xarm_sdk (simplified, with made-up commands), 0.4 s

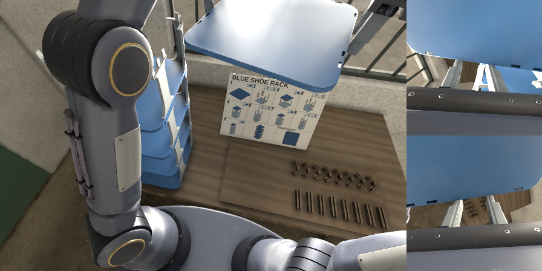R 414 -171 644, 18 -1 -98, 94 -29 17, 38. L 494 92 644, 15 -8 -99, -94 28 -17, 39. Base. Camera 41 15 834, 53 12 -84, 22 -98 0
right.set_servo_cartesian([414.0, -171.3, 644.4, 170.1, -2.3, 73.0])
right.set_gripper_position(297)
left.set_servo_cartesian([493.9, 92.1, 644.5, -170.3, -2.1, -107.0])
left.set_gripper_position(300)
base.move(0.0, 0.0, 0.0)

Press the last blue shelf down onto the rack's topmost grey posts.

right.set_servo_cartesian([414.5, -165.9, 644.5, 170.2, -3.3, 73.6])
left.set_servo_cartesian([491.5, 85.4, 645.1, -170.3, -3.2, -107.6])
base.move(1.9, 2.9, 0.8)
